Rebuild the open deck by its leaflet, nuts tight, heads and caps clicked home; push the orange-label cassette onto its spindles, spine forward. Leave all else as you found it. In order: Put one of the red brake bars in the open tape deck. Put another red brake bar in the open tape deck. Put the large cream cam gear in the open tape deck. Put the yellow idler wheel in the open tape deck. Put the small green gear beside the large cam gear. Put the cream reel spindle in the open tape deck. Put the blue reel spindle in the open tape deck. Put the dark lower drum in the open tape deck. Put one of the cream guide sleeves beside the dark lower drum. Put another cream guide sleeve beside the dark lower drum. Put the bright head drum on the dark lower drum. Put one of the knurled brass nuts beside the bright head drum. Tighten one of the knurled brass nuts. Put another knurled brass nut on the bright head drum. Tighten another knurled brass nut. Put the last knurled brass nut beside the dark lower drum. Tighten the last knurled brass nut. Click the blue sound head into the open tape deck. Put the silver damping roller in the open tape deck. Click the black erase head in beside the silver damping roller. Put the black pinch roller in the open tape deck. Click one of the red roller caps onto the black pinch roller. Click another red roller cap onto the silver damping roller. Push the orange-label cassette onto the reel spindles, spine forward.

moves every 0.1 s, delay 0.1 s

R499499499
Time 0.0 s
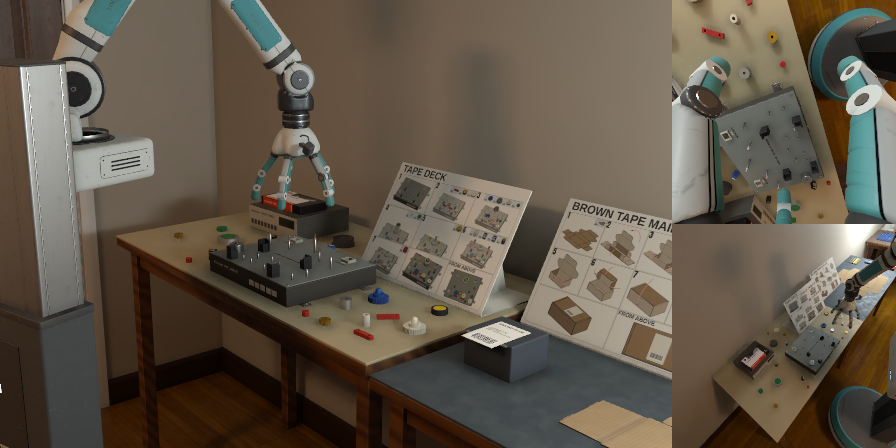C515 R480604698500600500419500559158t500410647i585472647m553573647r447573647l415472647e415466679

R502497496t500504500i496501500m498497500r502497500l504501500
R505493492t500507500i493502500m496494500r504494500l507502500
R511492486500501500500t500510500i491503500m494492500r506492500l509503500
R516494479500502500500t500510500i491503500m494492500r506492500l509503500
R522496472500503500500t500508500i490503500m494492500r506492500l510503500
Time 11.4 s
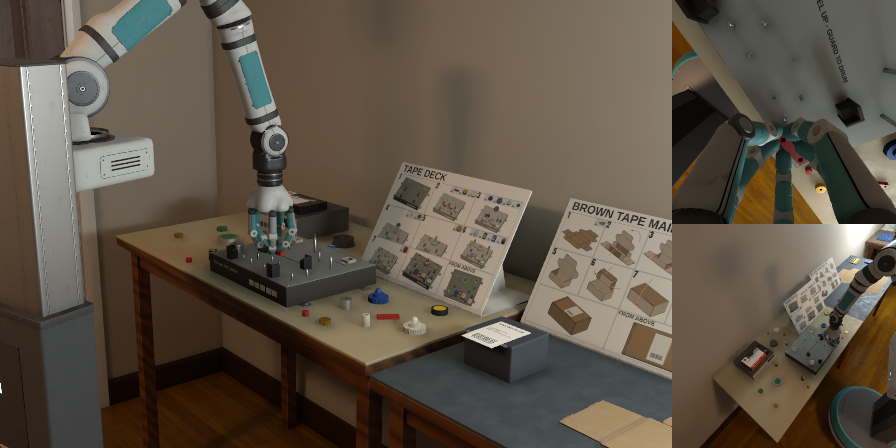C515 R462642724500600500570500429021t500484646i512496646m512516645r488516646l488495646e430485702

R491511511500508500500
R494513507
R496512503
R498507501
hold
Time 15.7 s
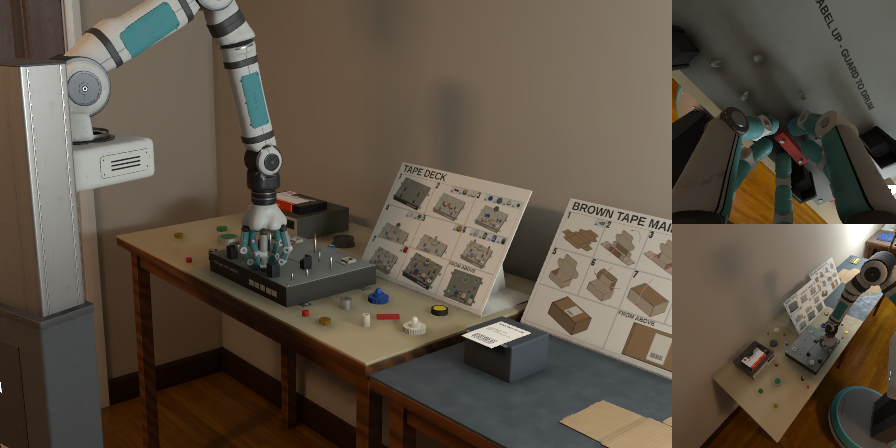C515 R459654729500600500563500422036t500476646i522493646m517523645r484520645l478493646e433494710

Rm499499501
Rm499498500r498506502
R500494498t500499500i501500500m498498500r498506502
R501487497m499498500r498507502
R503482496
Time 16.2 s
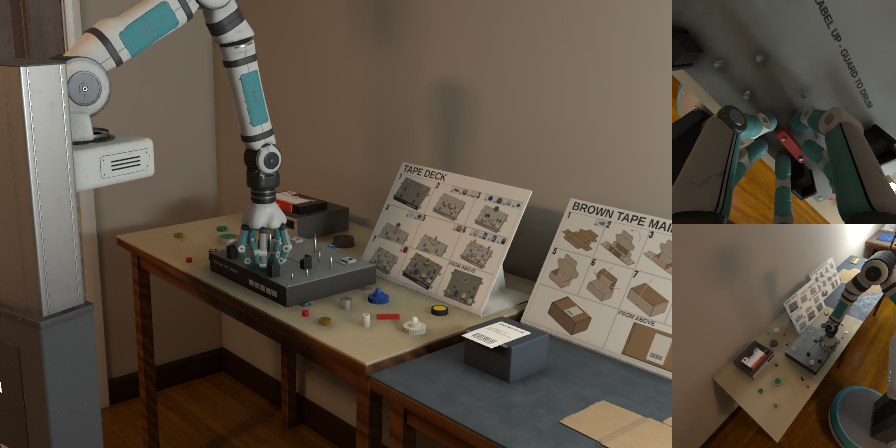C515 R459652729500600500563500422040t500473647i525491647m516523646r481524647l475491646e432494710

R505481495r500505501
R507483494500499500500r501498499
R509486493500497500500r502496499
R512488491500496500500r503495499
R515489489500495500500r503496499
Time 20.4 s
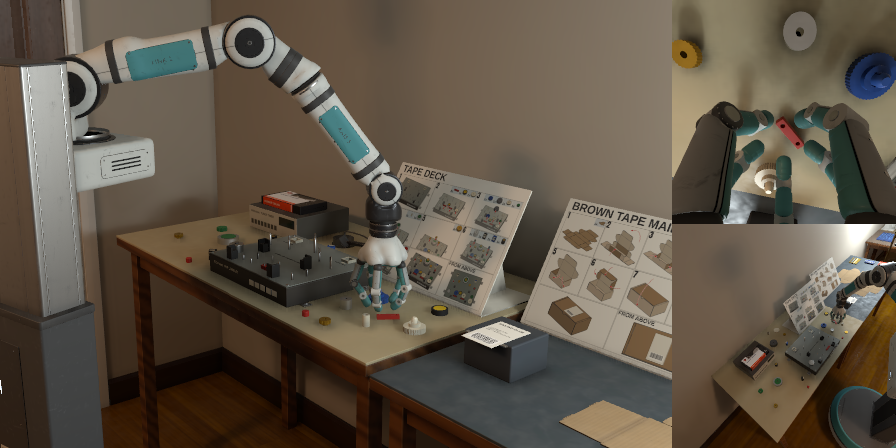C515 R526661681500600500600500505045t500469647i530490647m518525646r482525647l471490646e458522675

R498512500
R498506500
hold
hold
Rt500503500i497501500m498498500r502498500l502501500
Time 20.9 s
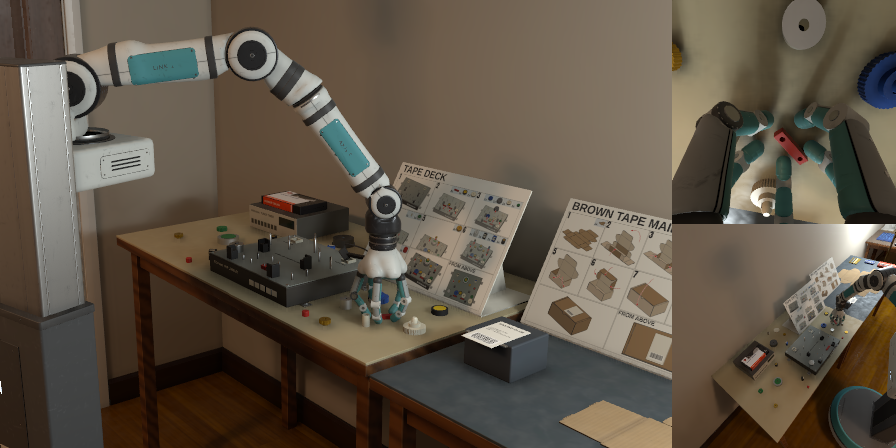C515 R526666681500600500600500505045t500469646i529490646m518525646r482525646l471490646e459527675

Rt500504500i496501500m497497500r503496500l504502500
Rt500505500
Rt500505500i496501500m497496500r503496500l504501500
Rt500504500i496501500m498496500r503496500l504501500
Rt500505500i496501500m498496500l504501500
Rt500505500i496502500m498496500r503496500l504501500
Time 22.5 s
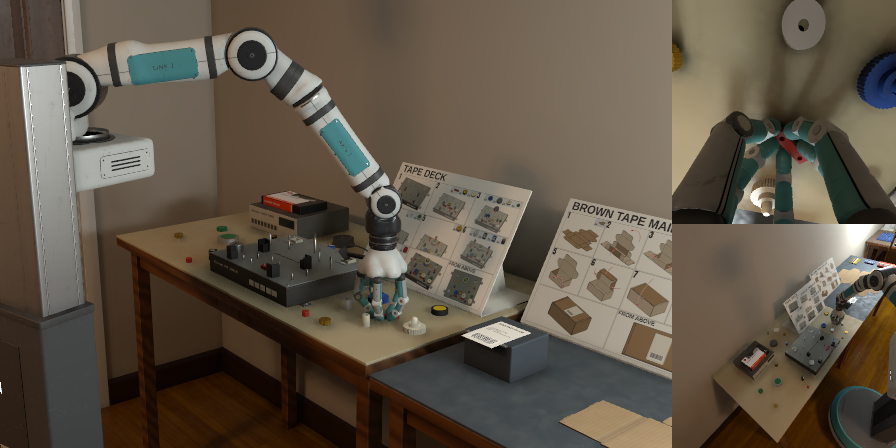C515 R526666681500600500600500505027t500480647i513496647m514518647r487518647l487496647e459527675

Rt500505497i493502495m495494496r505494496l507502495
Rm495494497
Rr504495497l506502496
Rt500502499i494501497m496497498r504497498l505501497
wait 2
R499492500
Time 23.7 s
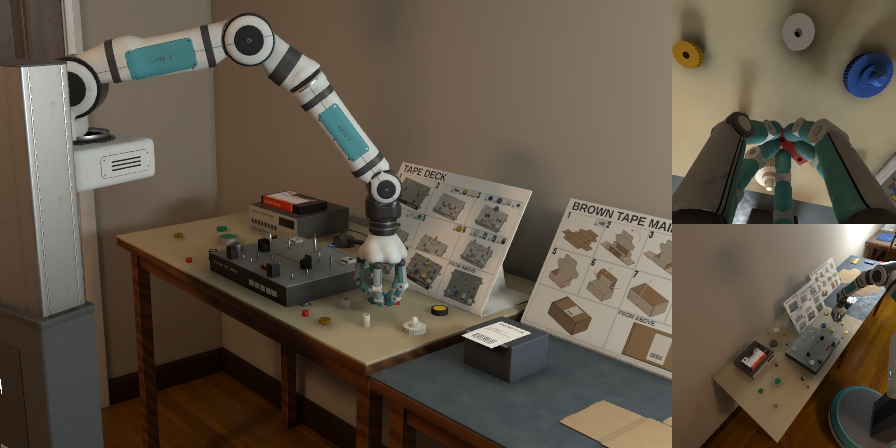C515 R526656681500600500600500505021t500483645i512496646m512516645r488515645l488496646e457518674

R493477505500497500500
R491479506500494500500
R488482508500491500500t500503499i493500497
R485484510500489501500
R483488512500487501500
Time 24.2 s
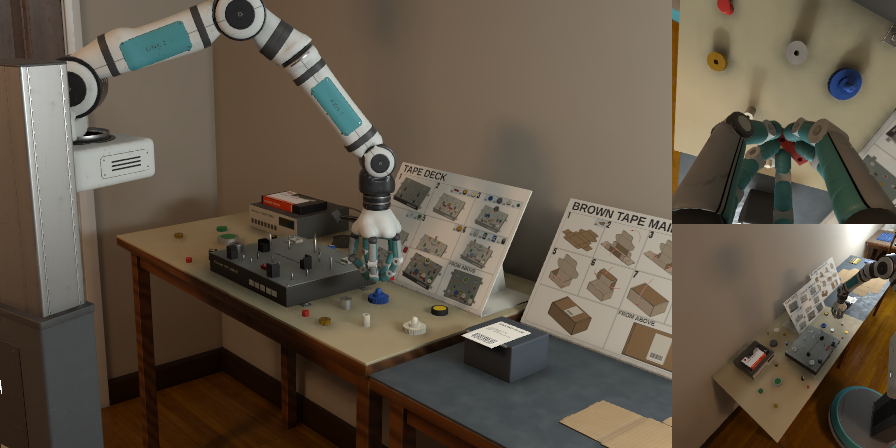C515 R522644684501600500599499513021t500483645i513496646m512516645r488515645l488496646e453507676

R481491514500486500500
R478494516500484500500
R475496518500480500500
R470497522500475500500
R464498527500471501500
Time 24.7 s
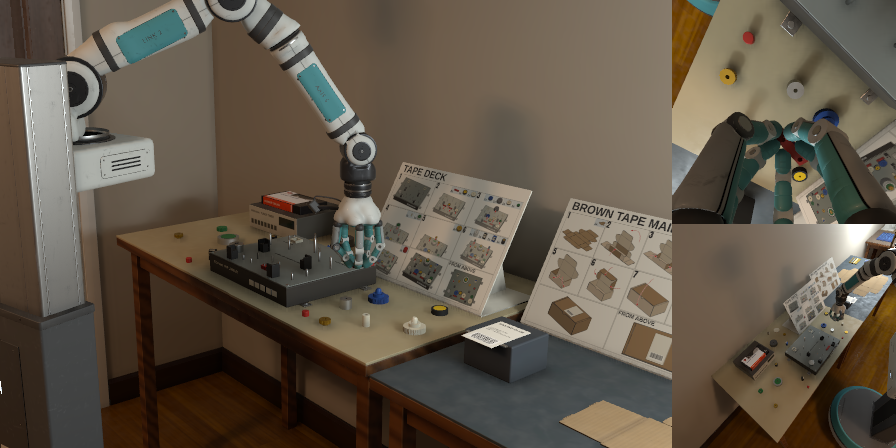C515 R512640693500600500591500542021t500483645i512496646m512516645r488515645l488496646e448498681

R462499528500469501500
R463499528501468500500r505499499l506500497
R463499527501467500500
R463499527500467500500
R464499527500467500500
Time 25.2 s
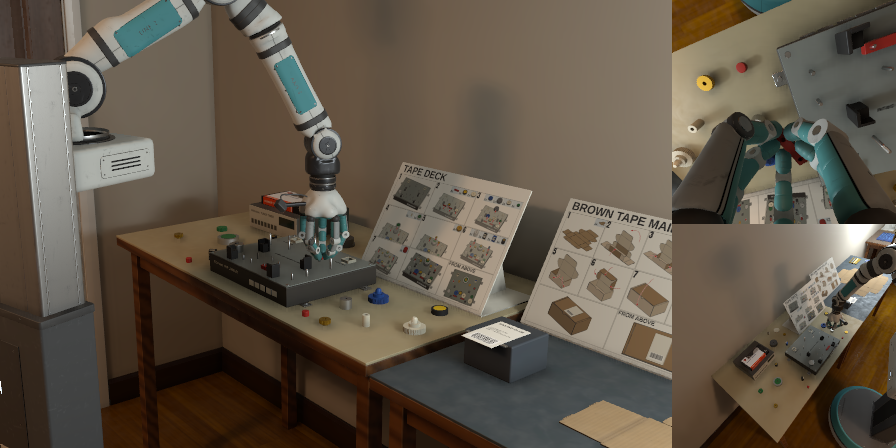C515 R492640708500600500551500586022t500483645i512496646m513516645r488515646l488496646e440491690

R464500527500467501500
R463499527500467501500
R462499528501467500500
R462499528501469500500
R463500527500471500500
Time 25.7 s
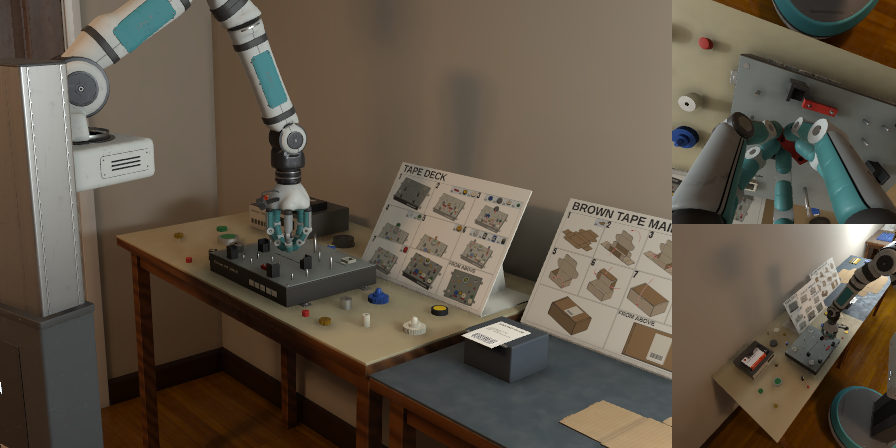C515 R472640724500600500490500599022t500483645i512496646m513516645r488515646l488496646e432486700

R467501524500474500500
R472501521501478501500i492500496m495498498r504498498l506499497
R476503518501482501500
R480506515500486500500
R484509512500491500500
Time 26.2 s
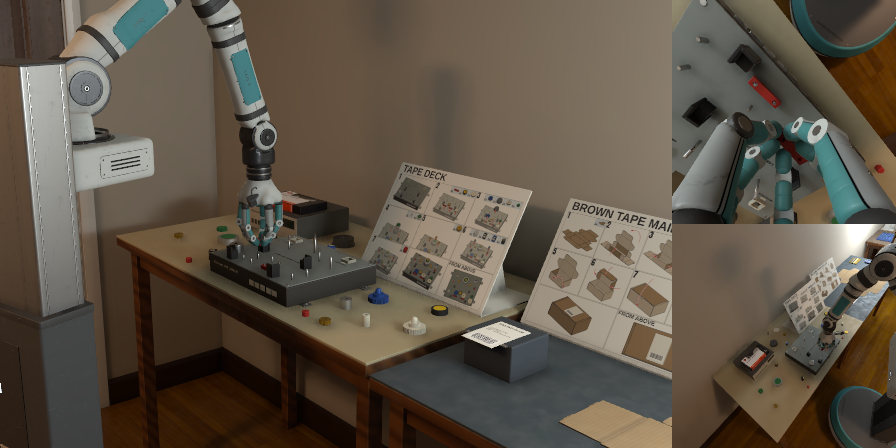C515 R455641737500600500446500584021t500483645i512496646m513516645r488515646l488496646e424485710

R487511509501494501500
R492513505
R496513502
R498508500
hold
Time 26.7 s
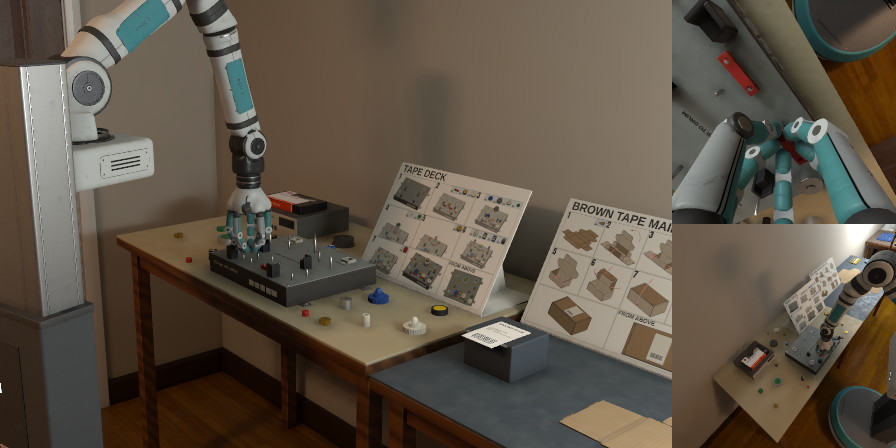C515 R449648742499600500437500578021t500483645i512496646m512516645r488515646l488496646e423490716

hold
R500499498500500499500
R500499499
hold
R500501499500501500500
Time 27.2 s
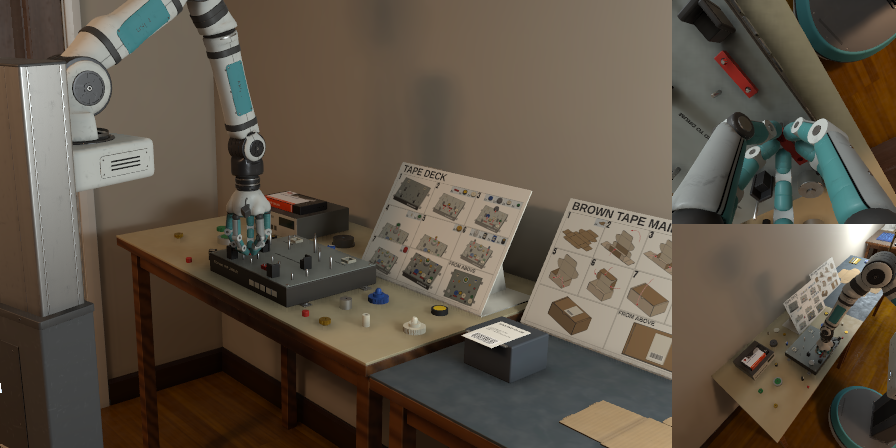C515 R449648742500600500438500578021t500483645i512496646m512516645r488515646l488496646e423490716

R500503499
R500504499
R500504499
R500504499
R500505499
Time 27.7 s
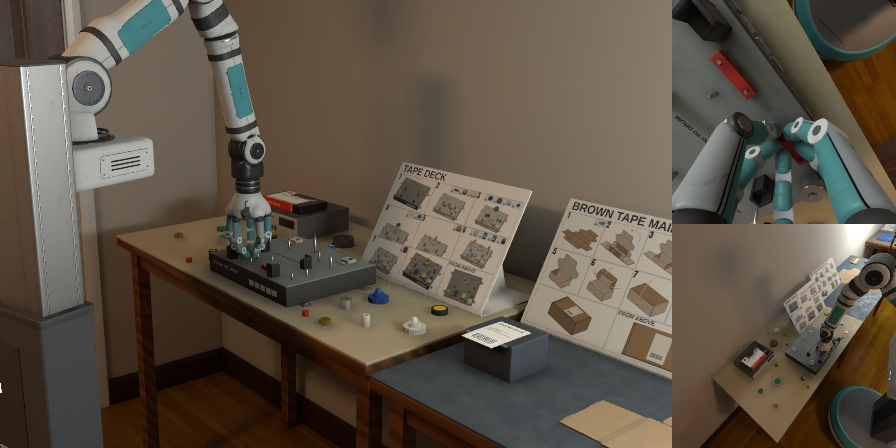C515 R449650742500600500438500579021t500483645i512496646m512516645r488515646l488496646e424491717

R500505499
R500499499
Rm495499499l505499498
hold
hold
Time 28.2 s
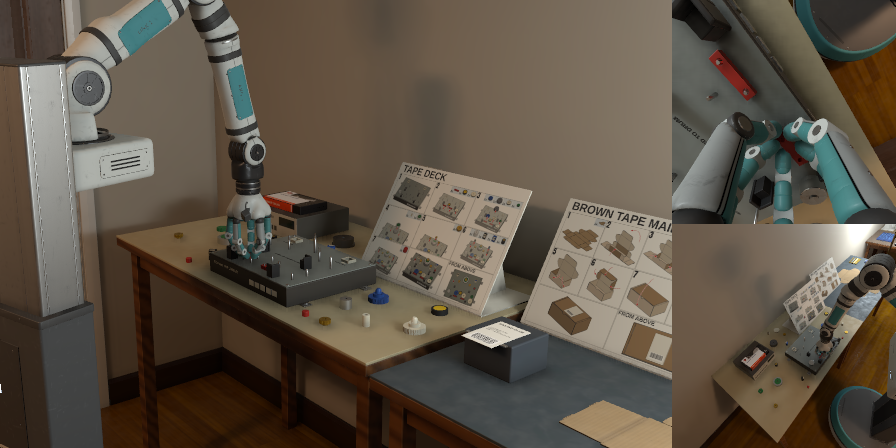C515 R449651742500600500438500579021t500483645i512496646m512516645r488515646l488496646e424492717

hold
hold
hold
R500501499
R500502500
hold
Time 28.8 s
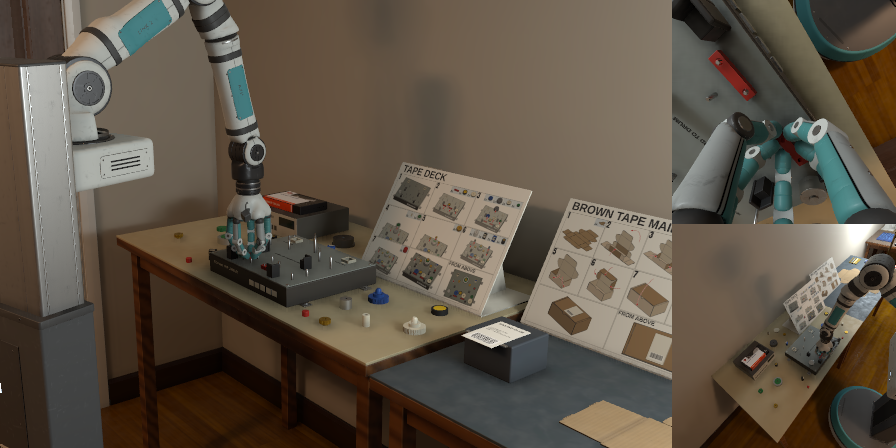C515 R449651742500600500438500579021t500483645i512496646m512516646r488515646l488496646e424492717

R499501500
R499501499
R498502498
hold
R499501497r506500499
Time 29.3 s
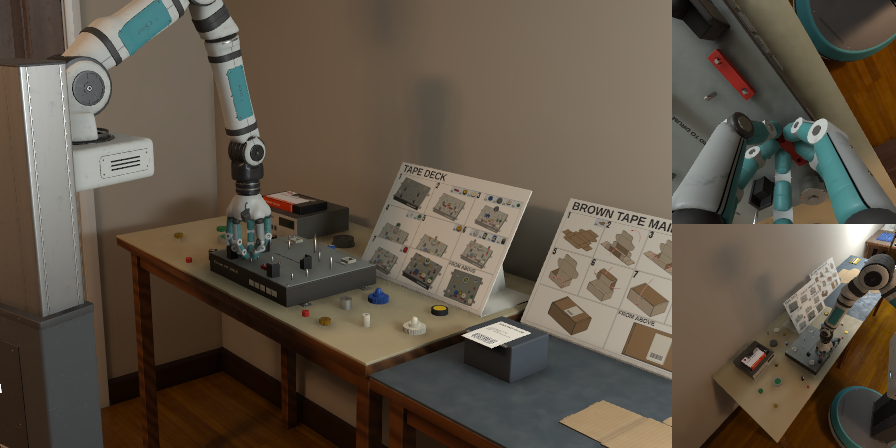C515 R449651742500600500438500579021t500483645i512496646m512516645r488515645l488496646e424492718

R500501497
R501502497
R501502498
R501501499l507499497
R501499501i493499496
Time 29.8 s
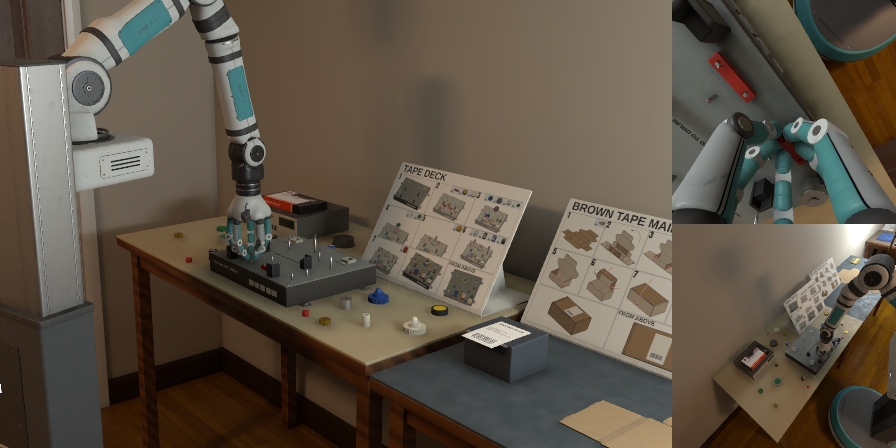C515 R449651741500600500438500579022t500483645i512496646m512516646r488515646l488496646e425493717

R500499501
R499501500r505498497
R499503500
R499505499
R499505499
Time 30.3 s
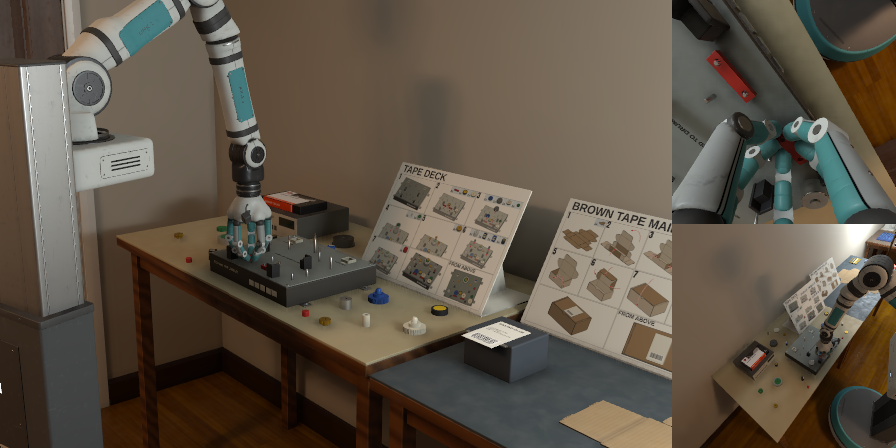C515 R449652742500600500438500579021t500483646i512495646m512516646r488515645l488496646e425493718

R499504499i493500497r505500499l506500498
hold
hold
R500499499
hold
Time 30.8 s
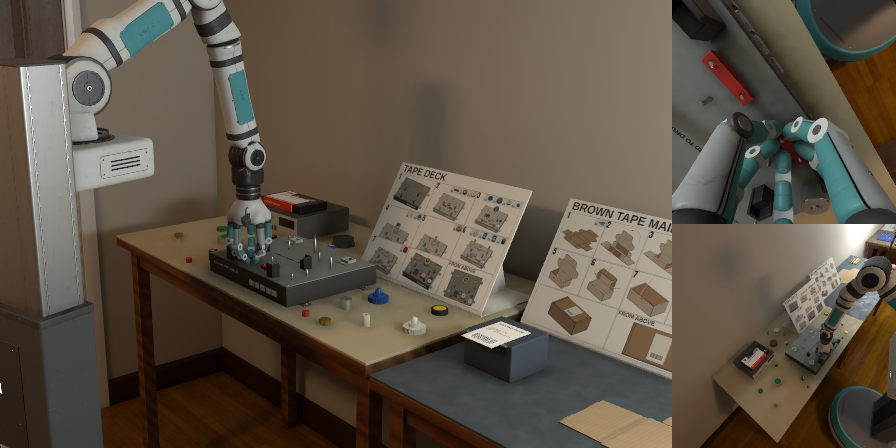C515 R449654742500600500438500579021t500483646i512495646m512516646r488515646l489496646e425495719

hold
hold
Ri494500498m496499499r504499499l504500498
Rt500501499i498500499m499500499r501500499l501500499
Rt500499500i501500500m500501500r500501500l499500500
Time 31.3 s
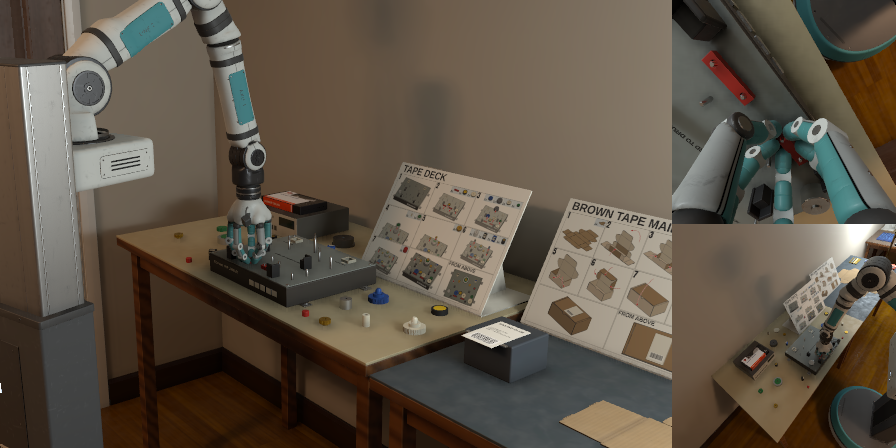C515 R449654742500600500438500579022t500483646i512495646m512516646r488515646l488496646e425494718

Rm500501500r500501500
Rt500499500i501499500m500501500r500501500l499499500
Rt500499500i501499500m500501500r499502500l499499500
Rt500497500i503498500m502503500r498504500l497498500
Rt500493500i510496500m504508500r496508500l490496500
Ri511497500m504508500l487496500
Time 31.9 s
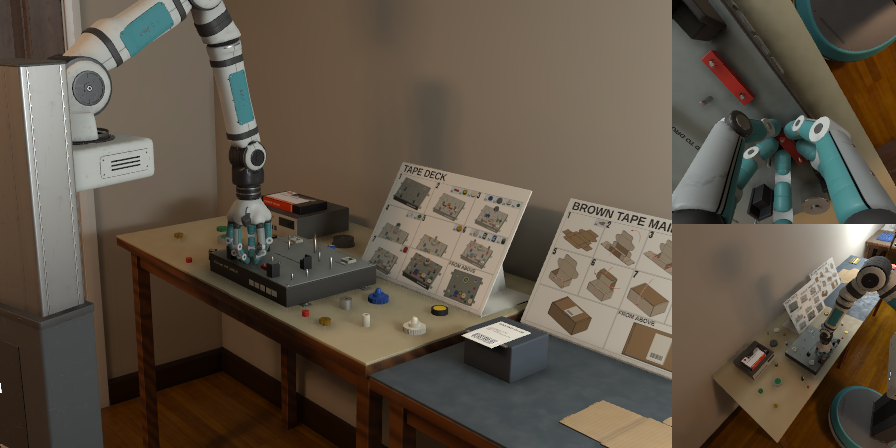C515 R449654742500600500438500579026t500480646i515495646m514517646r486517646l486495646e425494718

Rt500496501m503506501r498504501l490497501
R499499500t500498501m503507502r500500501
R498493500m503507503
R498486499m503508502l499500500
R499477500m502508502
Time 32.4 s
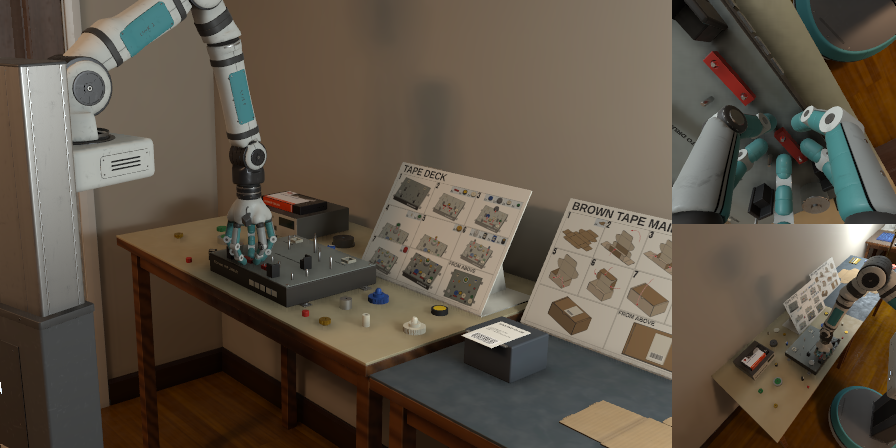C515 R449653742500600500438500579038t500474647i525492646m517521646r484522647l475491647e425494718

R500470500m501505501
R500468499m499498500
R500470498m498495499
R500475499m497494499
R500480499
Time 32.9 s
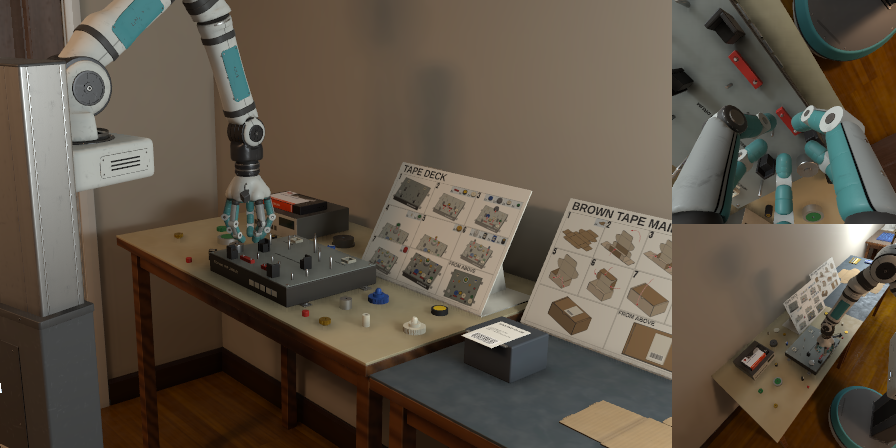C515 R449638742500600500438500579041t500473647i525492646m518526647r484522647l475491647e419482712

R499489499
hold
hold
hold
hold
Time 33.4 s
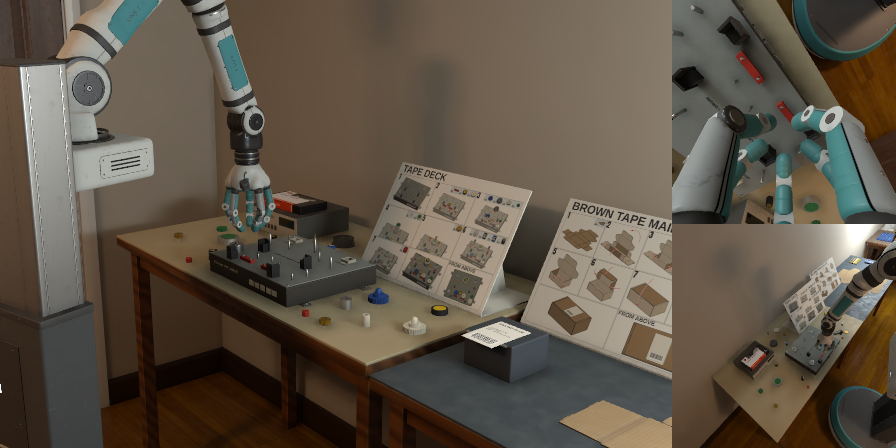C515 R449633742500600500438500579038t500473647i525492646m516522646r484522647l475491647e416479710

hold
R501499498
hold
R501500498
hold
hold
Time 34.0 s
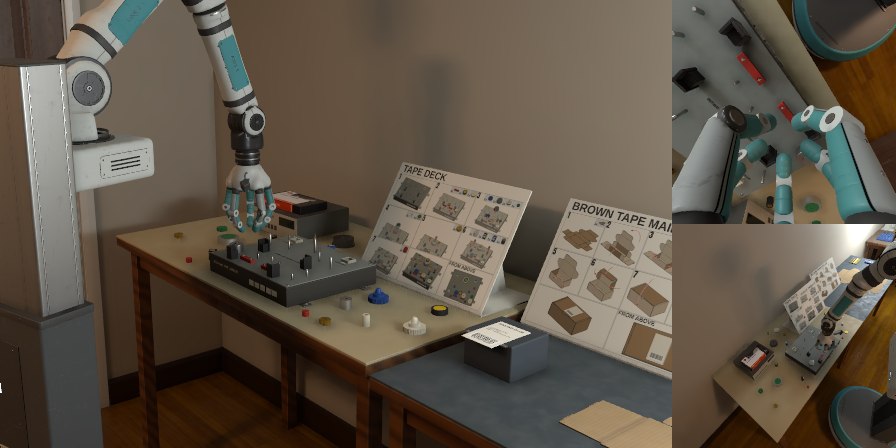C515 R449633741500600500438500579038t500473647i525492646m516522646r484522647l475491647e416479709

hold
B502500498
B508501494
B517501487
B526502480
B533503475
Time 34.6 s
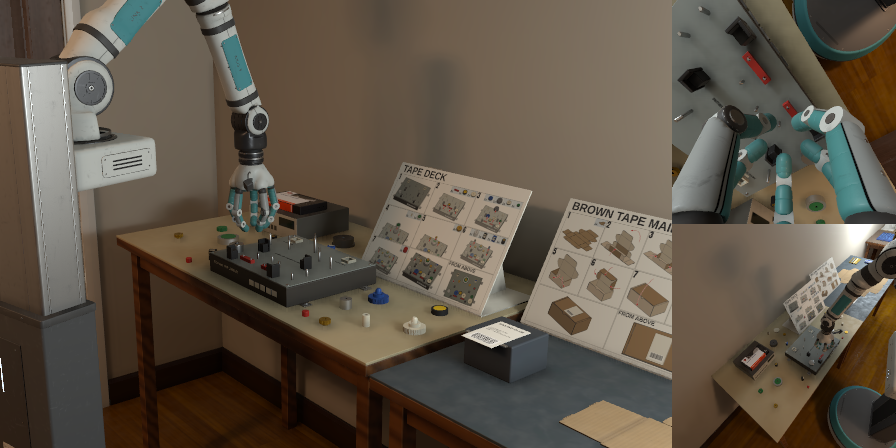C515 R452633742500600500440500580038t500473647i525492646m516522646r484522647l475491647e420479711

B539503471
B544502467
B546502464
B546503464
B545503465
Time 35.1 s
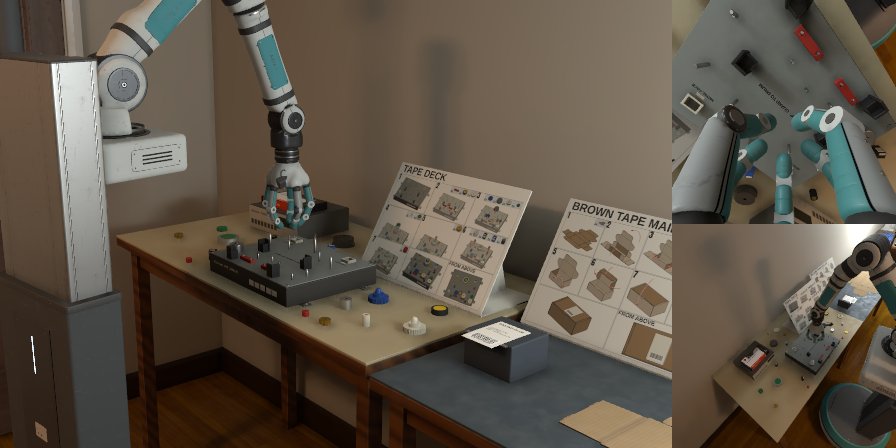C515 R475633750500600500450500586038t500473647i525492646m516522646r484522647l475491647e438479723

B543503467
B539503470
B532502475
B524501481
B516501488
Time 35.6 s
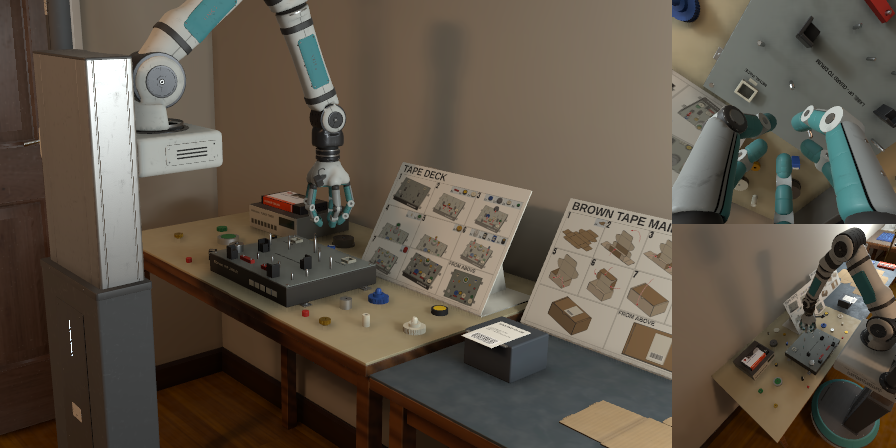C515 R498633755500600500460500592038t500473647i525492646m516522646r484522647l475491647e458479732

B508501494
hold
hold
hold
hold
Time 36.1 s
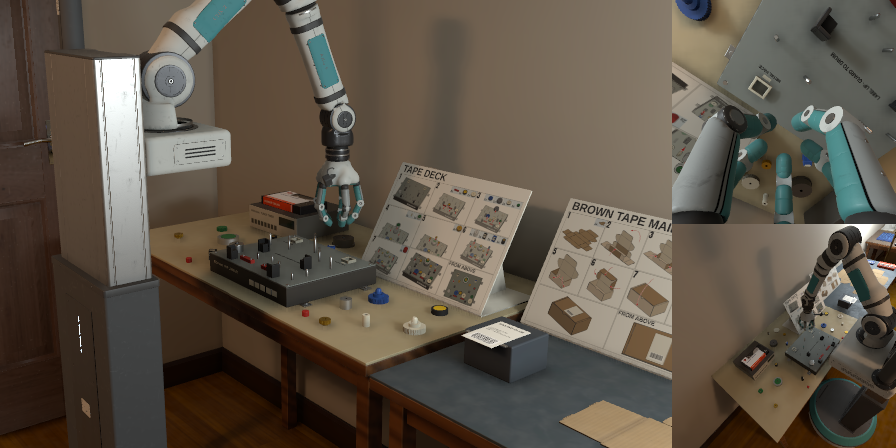C515 R502633755500600500462500593038t500473647i525492646m516522646r484522647l475491647e462479733

R500493501t500499500i501500500m501501500r500501500l499500500
R498486503t500495500i504499500m503504500r498503500l496499500
R496484508500499500500t500492500i507498500m505506500r496506500l493498500
R495487512500498500500t500492500i508497500m505507500r495507500l492497500
R494490518500496500500l494498500
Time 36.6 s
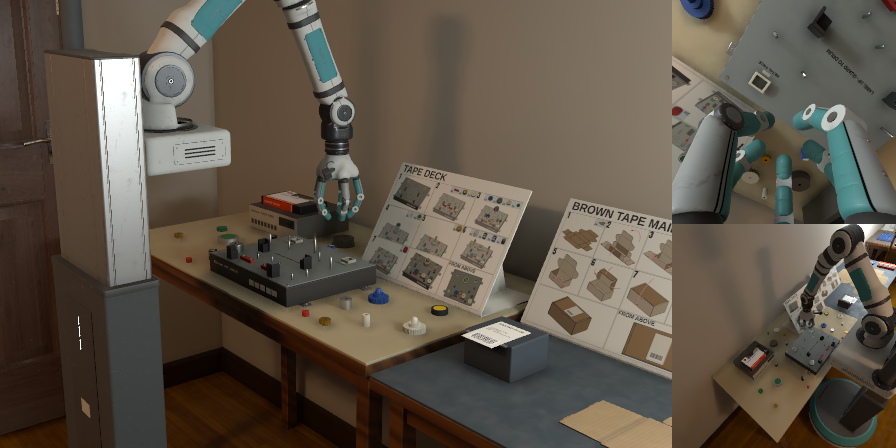C515 R502628757500600500462500592045t500469647i529491646m518525646r482524647l471491647e459476733

R492493522500495500500t500497500
R491495526500494500500
R491497527500493500500
R494499526501493500500
R498500524501494500500
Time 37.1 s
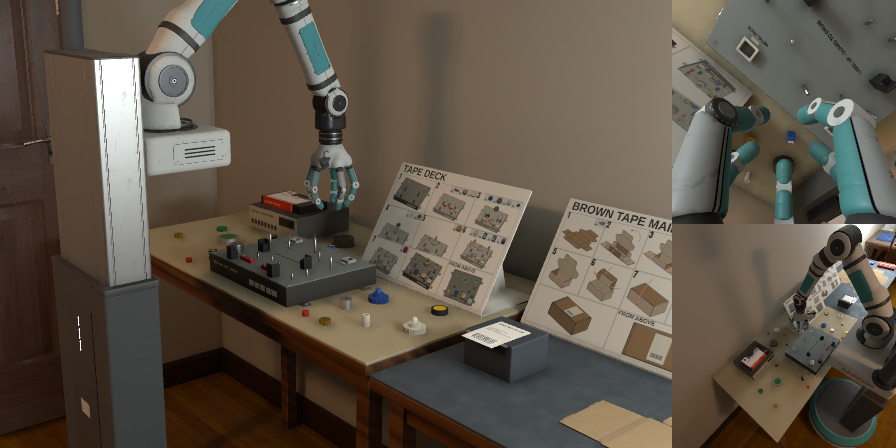C515 R497625770501600499453501588057t500463647i534489646m522530646r479529647l466489647e454475738

R502500522500494501500
R506499522500494501500
R509499522501493500500
R512499521501493500500
R516499520500493500500
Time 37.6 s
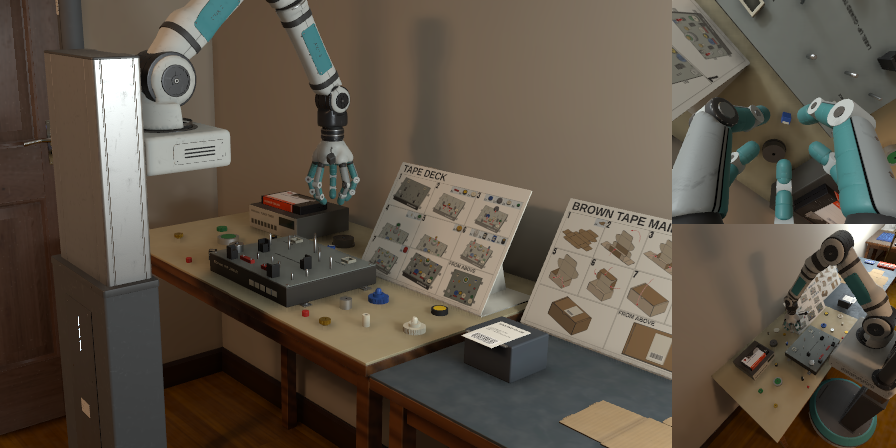C515 R499625784500600500442500582057t500463647i534489646m522530646r479530647l466489647e455479745

R519499520500492500500
R525499521501490500500
R530499524501489500500
R535499527500488500500
R538499529500487499500
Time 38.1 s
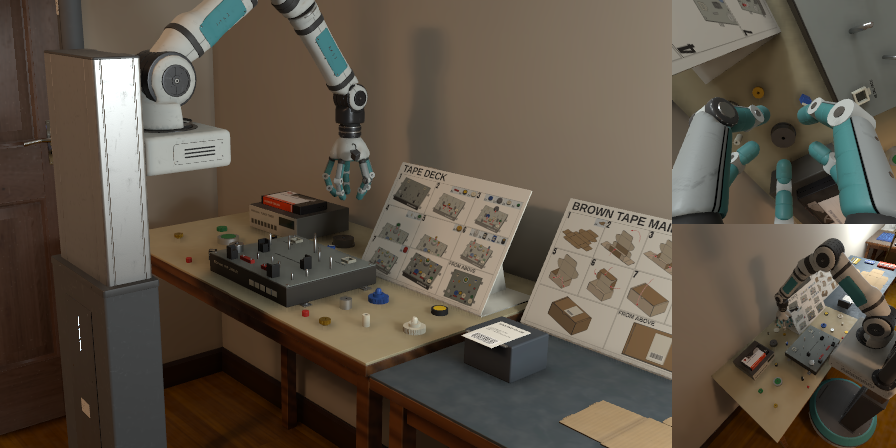C515 R512625796500600500429500570057t500463647i534489646m522530646r479530647l466489647e460488750

R537499527501488499500
R533499524501489500500
R529499518501491500500
R525499512501493499500
R521499505500495499500
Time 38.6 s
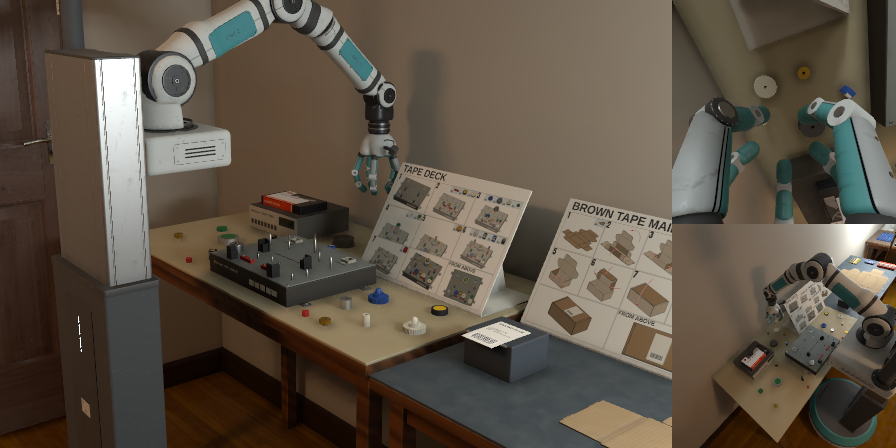C515 R531625811499600500415500553057t500463647i534489646m522530646r479530647l466489647e468503756

R516501498500496500500
R511507494501496500500
R508513492501496499500
R504522493500497499500
R502529495500498500500
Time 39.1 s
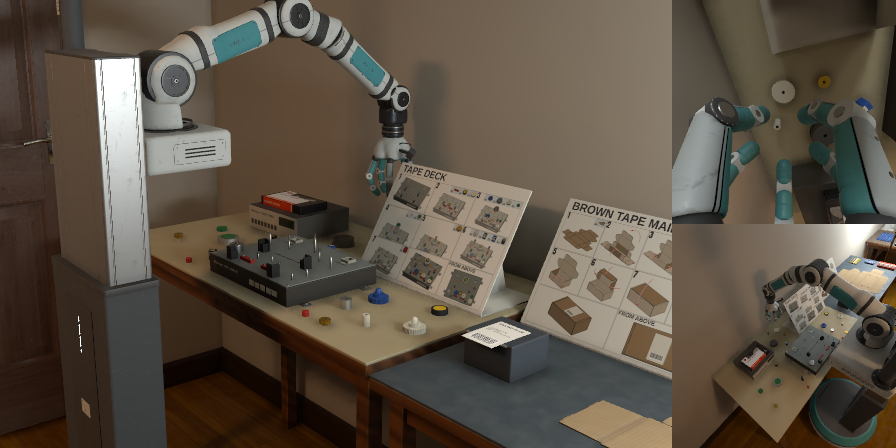C515 R539629811500600500411500545057t500463647i534489646m522530646r479530647l466489647e472511756

R501531497
R501528497
R500522498
R500516498
R500508499
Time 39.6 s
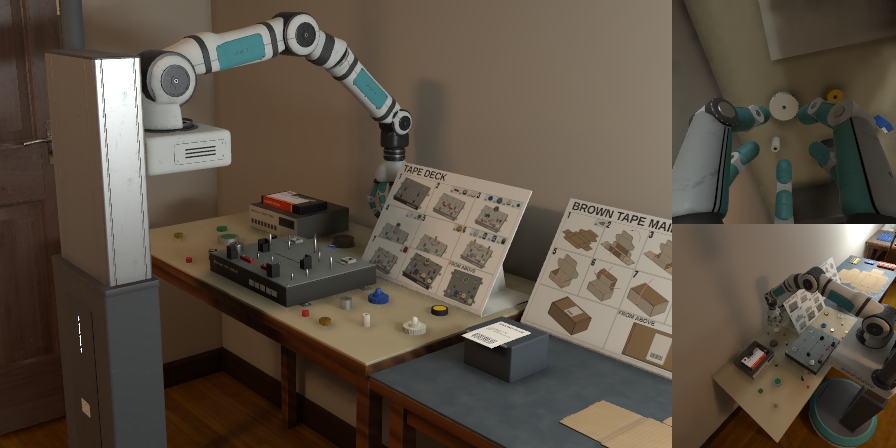C515 R540644809499600500410500544057t500463647i534489646m522530646r479530647l466489647e475522758

hold
R499499499
hold
R499501499
R499509498
R499518498
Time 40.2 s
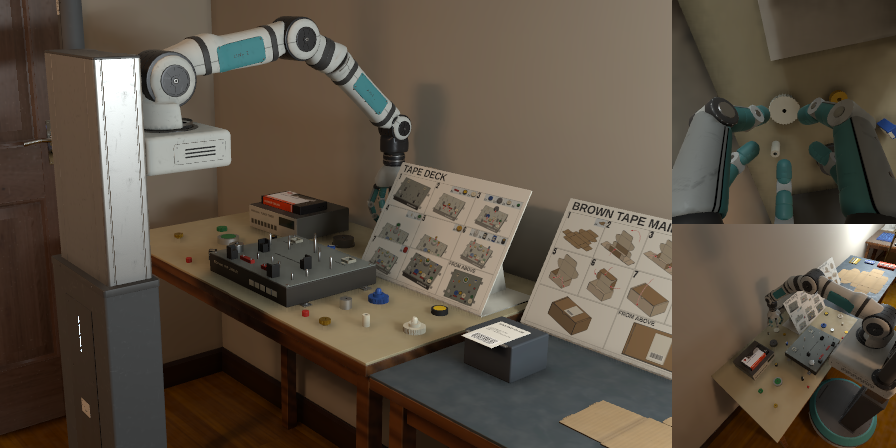C515 R540647810500600500410500544057t500463647i534489646m522530646r479530647l466489647e476524758

R499525499
R499529499
R499527498
R500522498
R500517499
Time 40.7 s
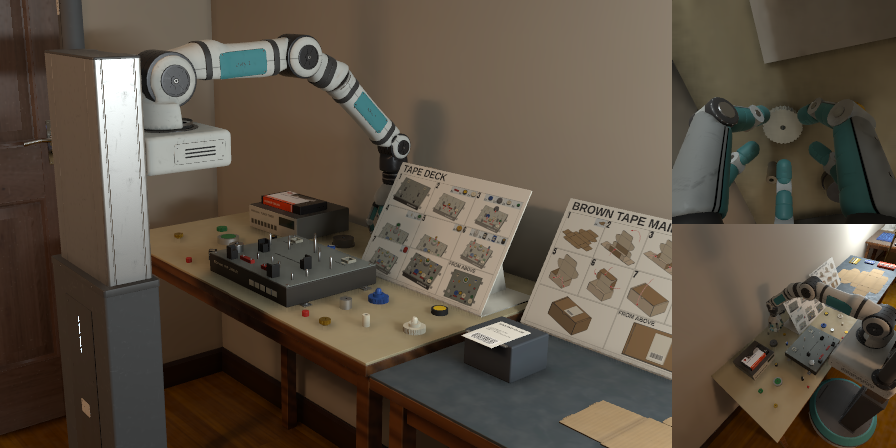C515 R540660809499600500410500544057t500463647i534489646m522530646r479530647l466489647e477535759

R499512499
R499505499
hold
hold
Rt500504500i497501500m498498500r502497500l503501500
Rt500505500i496501500m497496500r503496500l504502500
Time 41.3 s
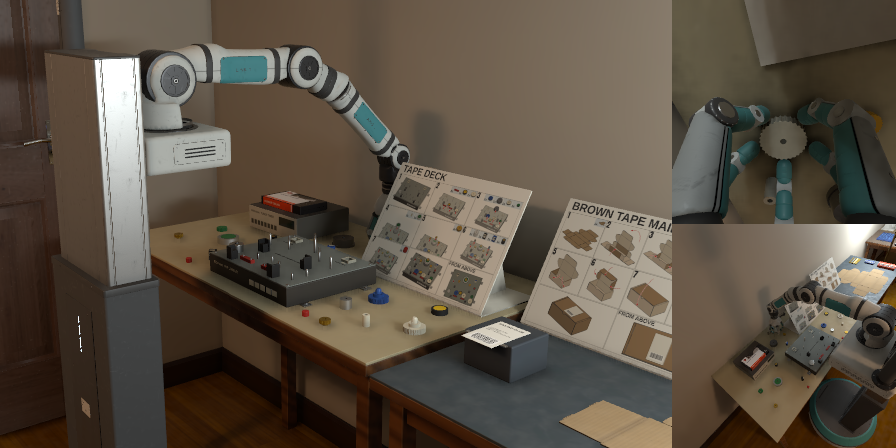C515 R540666809500600500410500544057t500463647i534489646m522530646r479529647l466489646e477540759

Rt500506500l504502500
Rt500505500i496501500m497496500r503496500l504502500
Rt500505500i496502500m497496500r503496500l505501500
Rt500506500i496502500m497496500r503496500l505501500
Rt500502499i498501499m499498499r501498499l502500499
Rt500505497i494502497m496494497r504494497l507502497
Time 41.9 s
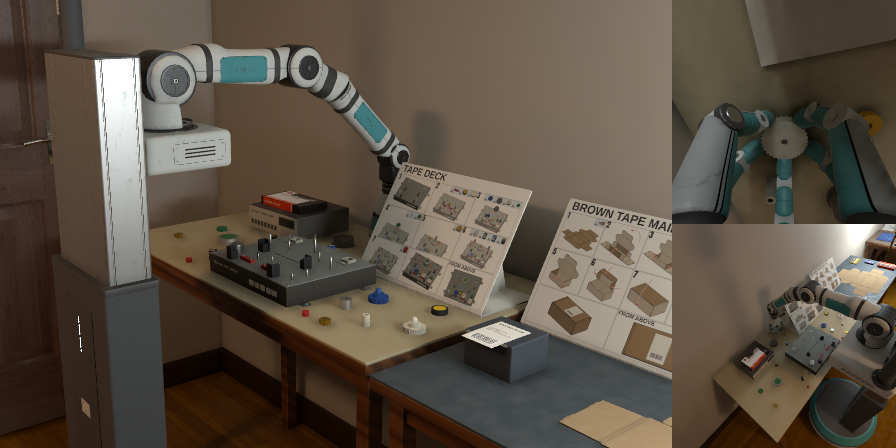C515 R540666809500600500410500544045t500470648i530490647m518525647r482525647l471491647e477540759

Rt500508495i489503495m493490494r507490494l511504494
Rt500510496i488504495m493489495r507489495l512504495
Rm493490495r507490495
Rt500509497i489504496
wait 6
R499490499
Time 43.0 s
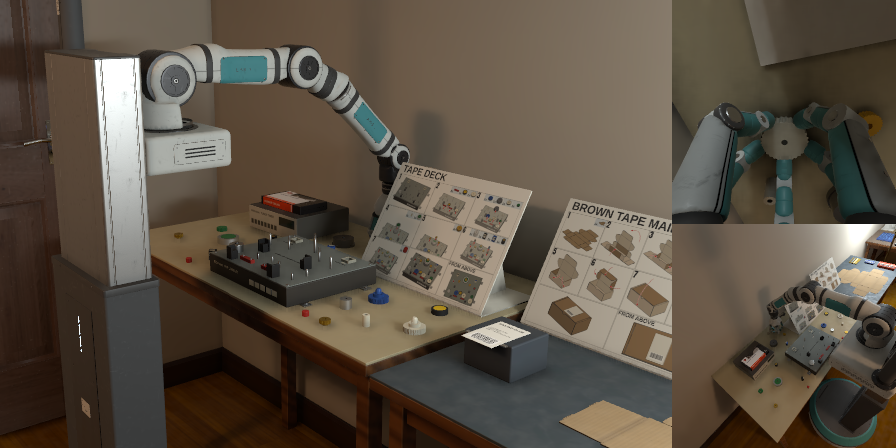C515 R540666809500600500410500544043t500471646i528490646m518524646r483524646l472491646e477540759

R497481500
R493474503
R488471506
R483469510
R479471512
